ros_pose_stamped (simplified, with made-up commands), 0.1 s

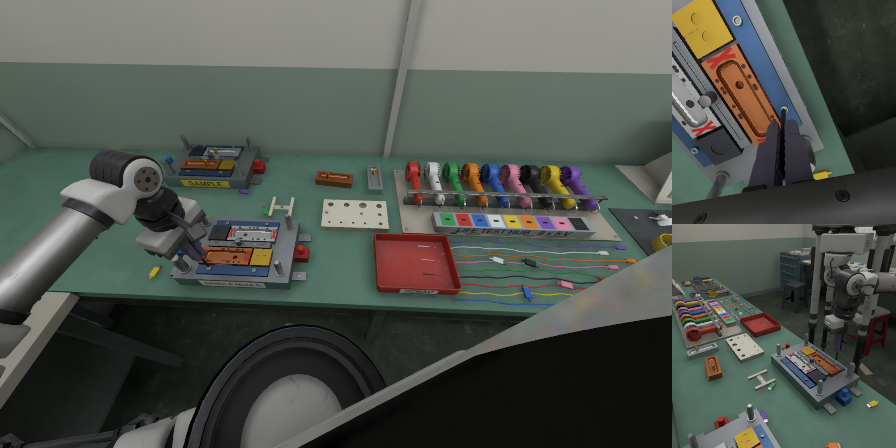R 613 150 121, 0 0 -100, -79 61 0, 4. Base. Head -22 52. Camera 240 -28 584, 57 -23 -79, -38 -93 0
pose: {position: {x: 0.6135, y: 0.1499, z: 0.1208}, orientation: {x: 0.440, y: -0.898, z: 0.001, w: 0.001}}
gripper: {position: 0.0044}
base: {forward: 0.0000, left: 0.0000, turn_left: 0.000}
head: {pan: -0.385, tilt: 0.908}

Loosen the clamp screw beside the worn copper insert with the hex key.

pose: {position: {x: 0.6149, y: 0.1535, z: 0.1158}, orientation: {x: 0.315, y: -0.949, z: -0.002, w: -0.002}}
gripper: {position: 0.0000}
base: {forward: 0.0000, left: 0.0001, turn_left: 0.000}
